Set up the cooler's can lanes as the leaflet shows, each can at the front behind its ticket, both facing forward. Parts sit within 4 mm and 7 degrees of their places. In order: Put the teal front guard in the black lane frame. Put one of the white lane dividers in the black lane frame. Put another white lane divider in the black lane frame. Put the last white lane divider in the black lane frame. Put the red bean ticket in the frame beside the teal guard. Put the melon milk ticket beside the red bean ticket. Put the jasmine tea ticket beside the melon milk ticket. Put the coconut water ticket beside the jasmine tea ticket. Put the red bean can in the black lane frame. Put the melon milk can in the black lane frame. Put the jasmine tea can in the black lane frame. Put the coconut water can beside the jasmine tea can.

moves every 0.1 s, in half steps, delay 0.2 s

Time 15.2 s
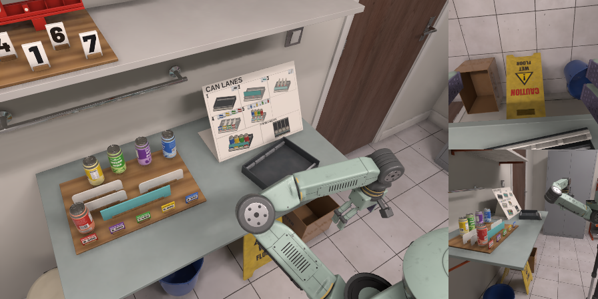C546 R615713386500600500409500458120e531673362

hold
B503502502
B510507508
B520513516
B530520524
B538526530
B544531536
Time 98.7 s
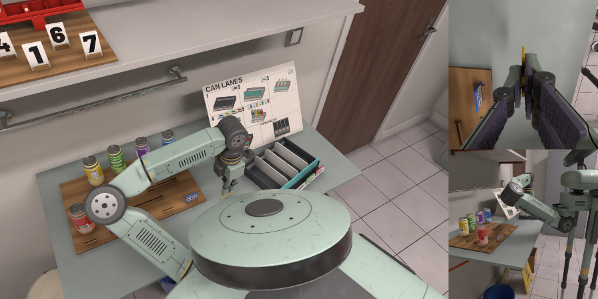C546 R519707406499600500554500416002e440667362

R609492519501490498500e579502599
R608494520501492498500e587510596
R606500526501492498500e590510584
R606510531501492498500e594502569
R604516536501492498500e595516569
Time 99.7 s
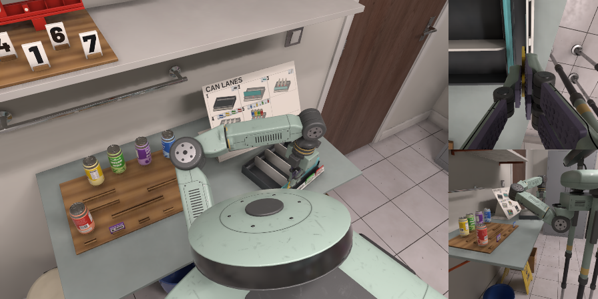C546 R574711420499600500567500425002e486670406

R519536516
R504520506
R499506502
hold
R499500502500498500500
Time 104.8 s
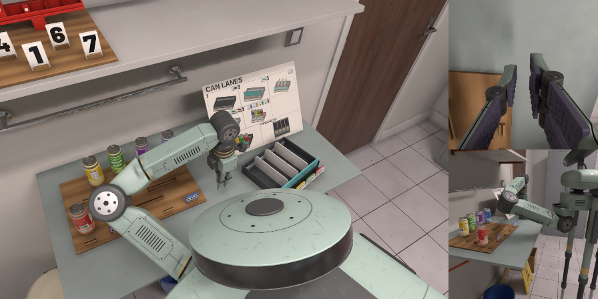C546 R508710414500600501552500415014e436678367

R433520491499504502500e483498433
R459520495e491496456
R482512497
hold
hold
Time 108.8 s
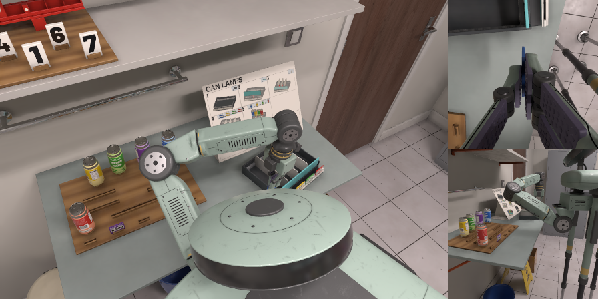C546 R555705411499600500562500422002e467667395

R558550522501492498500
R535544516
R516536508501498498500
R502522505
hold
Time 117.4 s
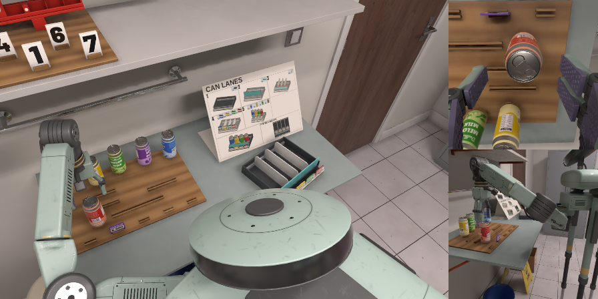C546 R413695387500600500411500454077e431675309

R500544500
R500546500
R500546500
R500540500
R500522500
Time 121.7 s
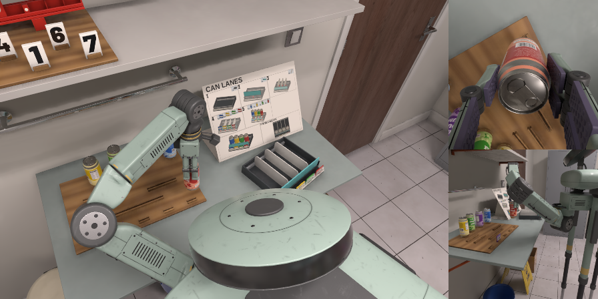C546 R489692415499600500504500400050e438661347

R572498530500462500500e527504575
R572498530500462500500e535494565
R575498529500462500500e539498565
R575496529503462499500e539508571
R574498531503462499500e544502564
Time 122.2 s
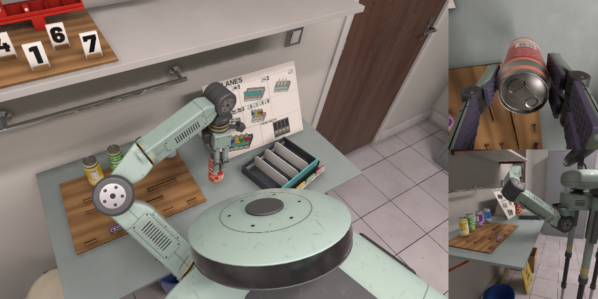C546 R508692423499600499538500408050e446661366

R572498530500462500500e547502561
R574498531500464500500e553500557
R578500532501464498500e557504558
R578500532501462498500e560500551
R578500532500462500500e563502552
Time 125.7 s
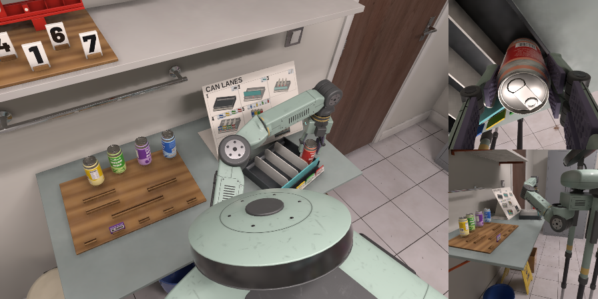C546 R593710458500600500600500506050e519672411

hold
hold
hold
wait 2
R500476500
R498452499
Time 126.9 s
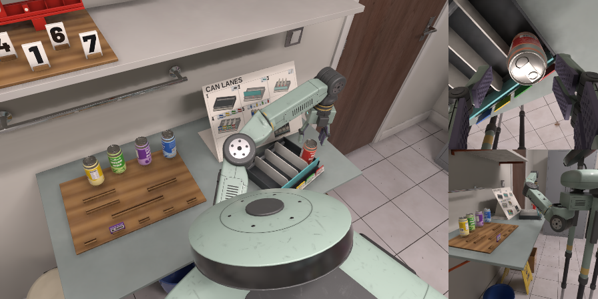C546 R591697457500600500600500504067e522667408

R400482476500524500510
R392494475499528502500
R392500475499530502500
R392504475498532499500
R392506475498532499500
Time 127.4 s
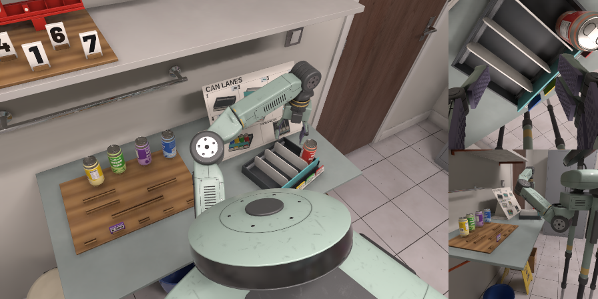C546 R567691451500600501598500482076e500663405

R393506478497534501500
R391506477499536502500
R392506480499536502500
R391506481497536501500
R392506486497536501500e430538471
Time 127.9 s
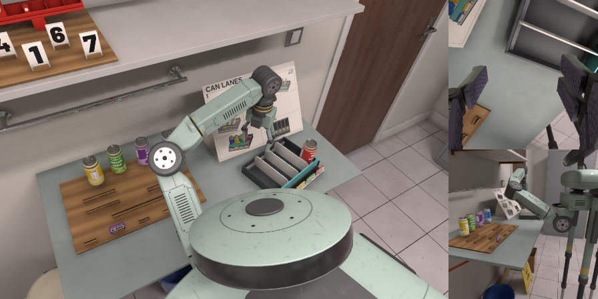C546 R538692445500600501588500452077e472666397

R392506490497536501500e434524459
R391504494500538500500e440508449
R392502497500538500500e446498440
R390502496499538502500e452498441
R391500498499538502500e460494442
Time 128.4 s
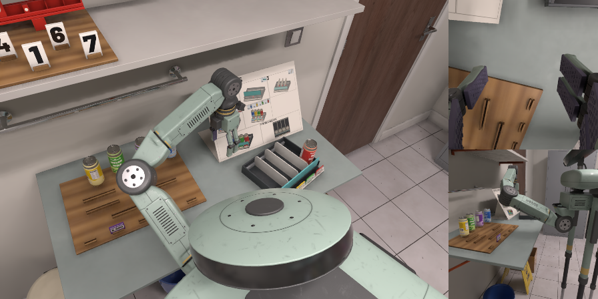C546 R509693442500600501567500425077e453672386

R391500498499538502500e465496446
R391500498500536500500e468504455
R390502500500536500500e473498453
R390502500499536502500e479500460
R392498501501534503500
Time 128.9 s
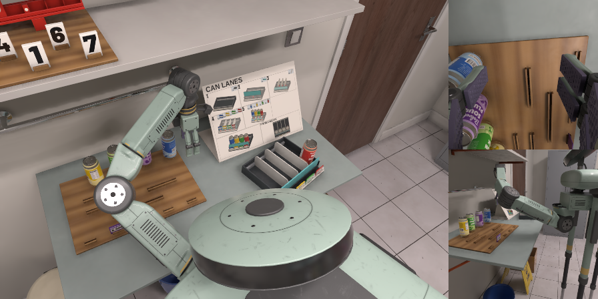C546 R479693442501600500537500407077e442672372

R388500502499534502500e483512476
R392500501499532502500e489502479
R390500500501530503500e493498480
R390500500502530501500e496496483
R390502502500528500500e500498494
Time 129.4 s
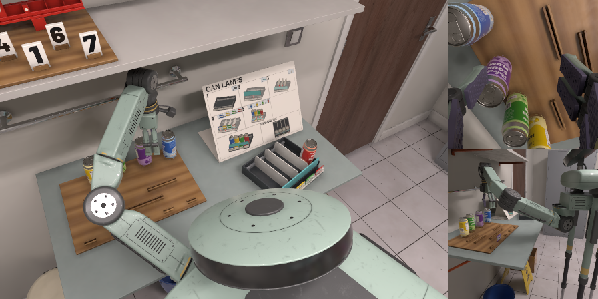C546 R450693442500600500507500400077e437673364

R394502502501526503500e502496507
R402502503501522503500e505498510
R426506501501514503500
R452512503501510503500
R478510502
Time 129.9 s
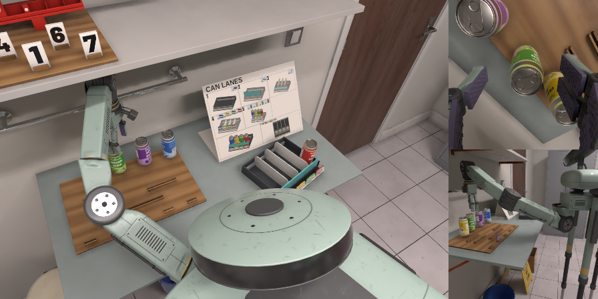C546 R422694443501600500484500401077e437673363

hold
hold
hold
R502516501
R503534499
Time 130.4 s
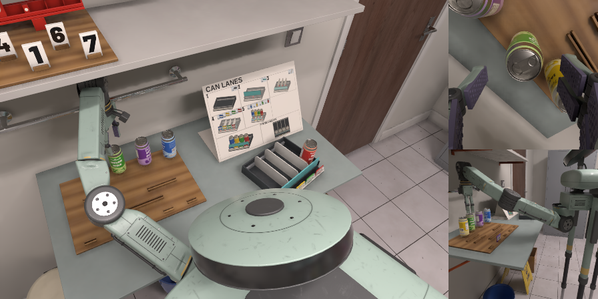C546 R417695443500600500481500402077e437674364

R503546499498498499500
R502548501
R500544500500500500500
R500538500
R500522500
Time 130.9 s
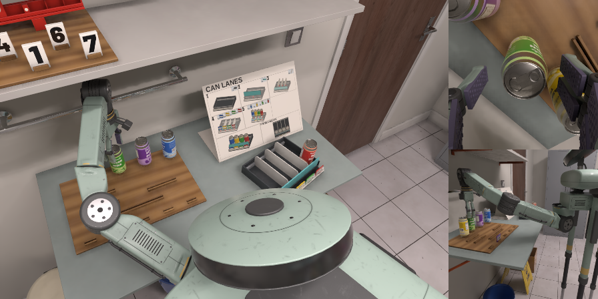C546 R418705443500600499481499402077e434678361

hold
hold
R500498500500500500467
hold
hold
hold
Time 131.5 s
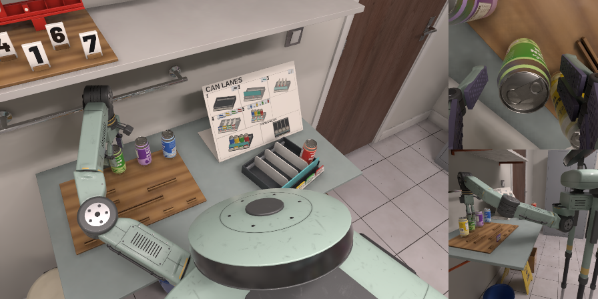C546 R418709443500600500481500402077e432681360

hold
hold
hold
hold
R500502500500500500492
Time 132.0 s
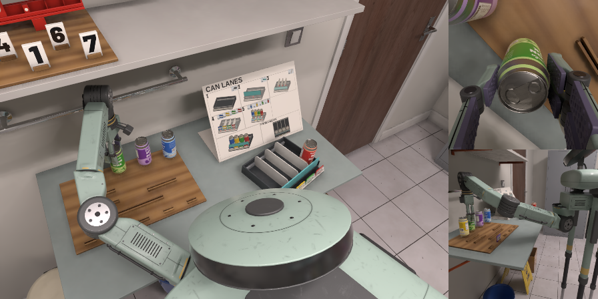C546 R418709443500600500481500402050e432681360

hold
hold
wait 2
R500484500
R503468499
R518456492
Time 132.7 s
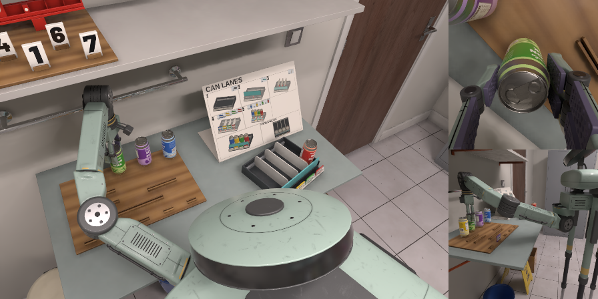C546 R418709443500600500481500402050e432681360

R538452485
R563452475
R585452469
R600460474
R606472487
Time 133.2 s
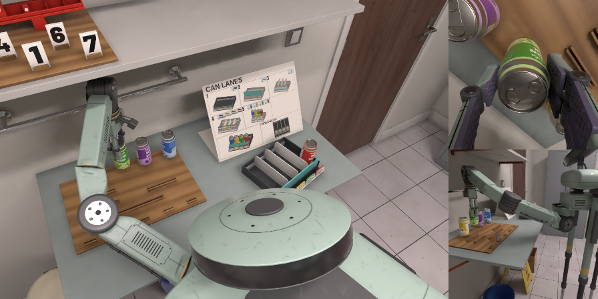C546 R425699440500600500481500402050e434675358

R611484500
R615492508
R614496510
R615496513
R615498513
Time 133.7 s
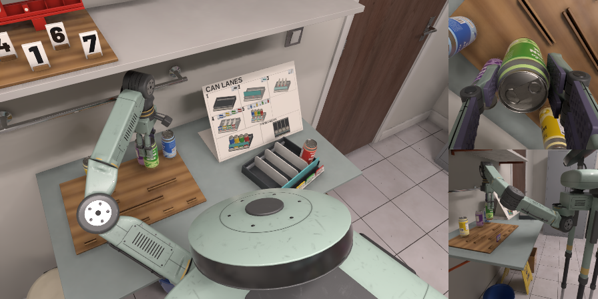C546 R453693437499600500481500402050e436670357

R612498511
R614498510501492498500
R614498510501480498500
R612498511500472500500e541484548
R612498511500466500500e543492555
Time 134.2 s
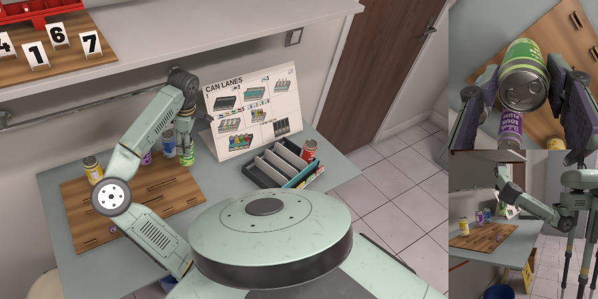C546 R484692439499600500483500401050e443665367

R613498512501464498500e546500563
R612498511501466498500e550500560
R614498510501470498500e559496559
R610498510501478498500e562504563
R612498511e566506562
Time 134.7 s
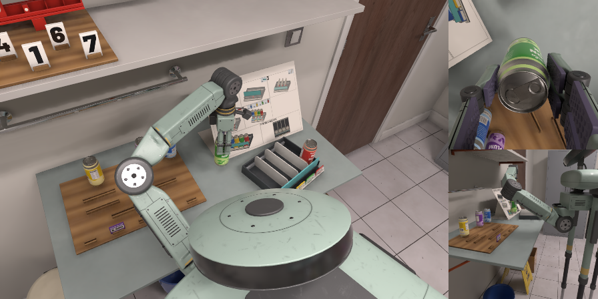C546 R514692442500600500513500401050e456663382

R612500511
R612500509
R612500509
R610500510e590514550
R612500511e595520548
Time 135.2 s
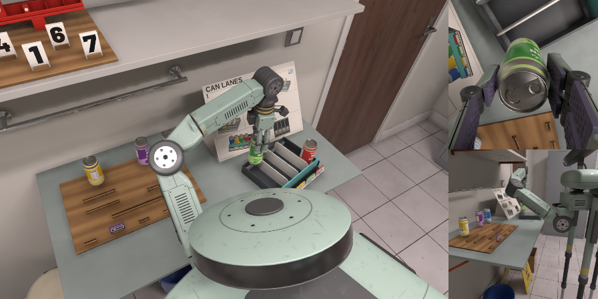C546 R545692444500600499523499403050e475662396

R612502511e598510534
R606500509e596500522
R586502505
R556506505
R524506505
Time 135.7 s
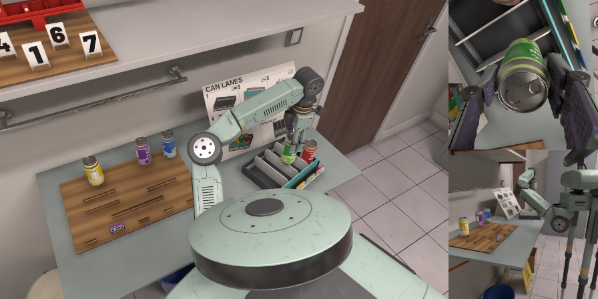C546 R575693447500600499523499403050e501665406

hold
R500498500
hold
R500500500
R498516499499498502500
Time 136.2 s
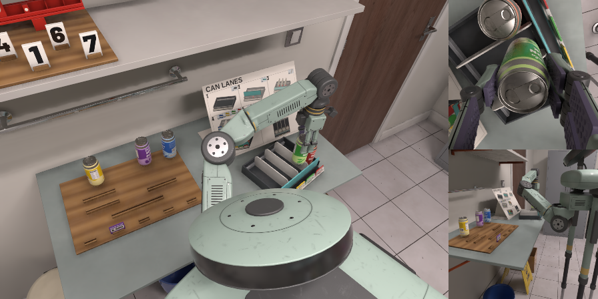C546 R582694448500600500523500403050e508665408

R498532499499496502500
R500546500
R500550500500498500500
R500544500
R500534500
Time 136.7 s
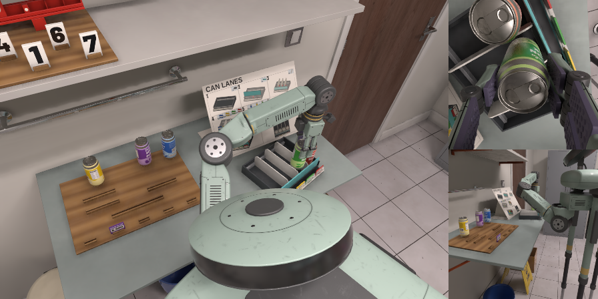C546 R582702448499600500525500403050e506667409

R500524500
R498516499
hold
hold
R500498500
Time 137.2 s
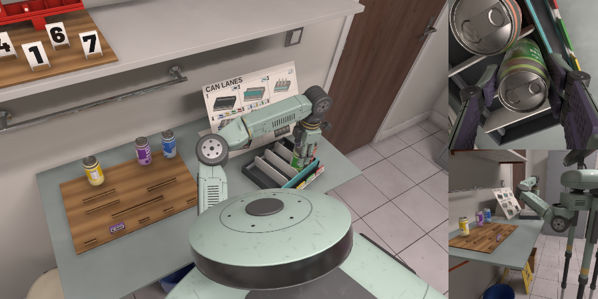C546 R582710447500600500525500403050e503671410

hold
R500500500500500500517
hold
hold
hold
hold
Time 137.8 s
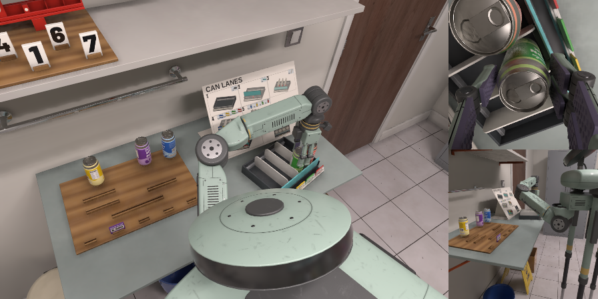C546 R582710447500600500525500403060e503671410

hold
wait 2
R500476500
R500452500
R496442499
R486444497
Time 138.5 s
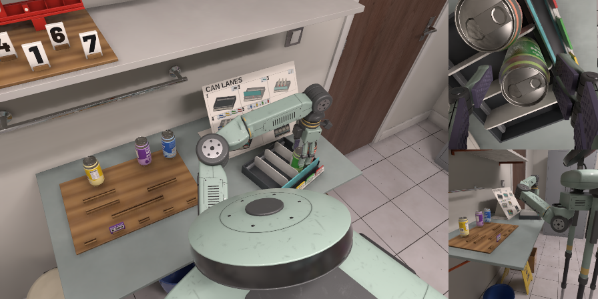C546 R582706448500600500525500403067e504670410

R459454495
R431464490
R406476487
R396486487500500500510
R389492487
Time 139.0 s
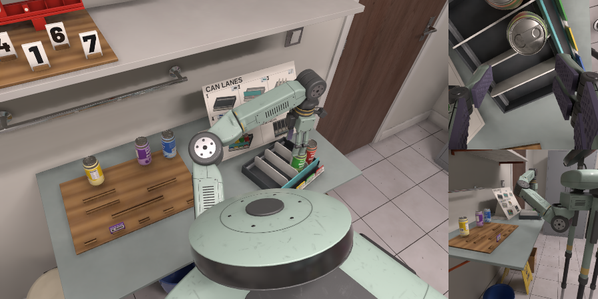C546 R571694446500600500525500403067e499665406

R390498485
R387500486
R387502486
R388502484
R390500485
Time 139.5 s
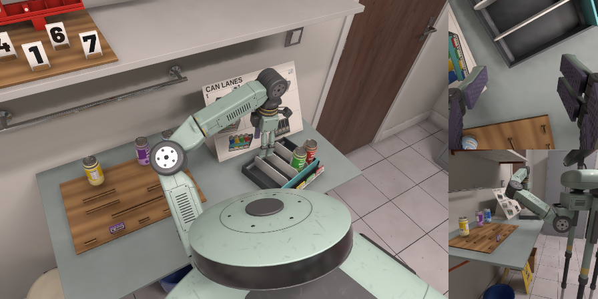C546 R541692443500600501525501403077e474665398

R389500487
R389502487
R388502489
R390502490e447510443
R387502488e451498432
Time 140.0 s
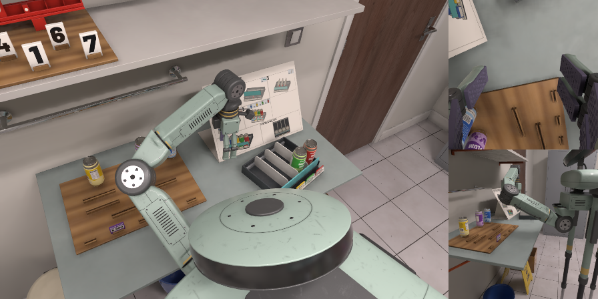C546 R511693439500600500525500403077e453670385

R389500487e456502436
R391500488e464498437
R390502490e471494437
R387500488e474500445
R387500488e477508455
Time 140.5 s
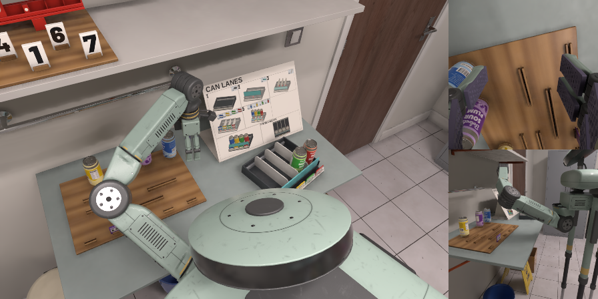C546 R481693436500600500525500403077e440671368

R388502491e485494449
R392502490e490490455
R388500489e490500466
R390502490
R388502491
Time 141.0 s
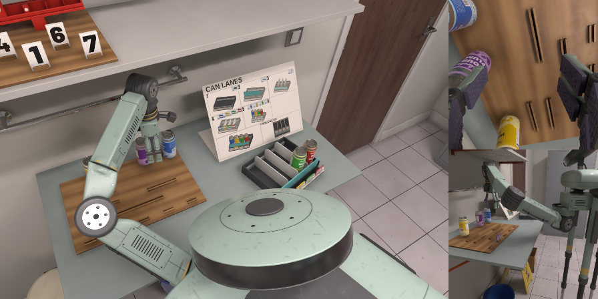C546 R451693433501600500525500403077e435671354

R390500490
R388502489
R390502490e500498500
R392504490e503494508
R398504492
